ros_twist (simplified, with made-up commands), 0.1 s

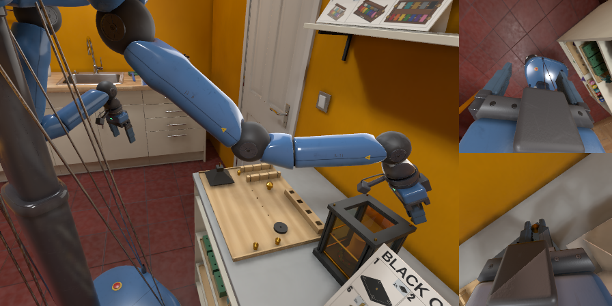R 432 -854 247, 30 -49 -82, -86 -52 0, 17. L 302 239 157, 21 2 -98, 10 -99 0, 94. Base. Camera -267 -736 671, 72 50 -48, 59 -80 6

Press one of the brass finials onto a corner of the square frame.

right_twist: {linear: {x: 0.000, y: 0.000, z: 0.000}, angular: {x: 0.00, y: 0.00, z: 0.00}}
right_gripper: {position: 0.000}
left_twist: {linear: {x: 0.000, y: 0.000, z: 0.000}, angular: {x: 0.00, y: 0.00, z: 0.00}}
left_gripper: {position: 0.094}
cmd_vel: {linear: {x: 0.000, y: 0.000}, angular: {z: 0.00}}
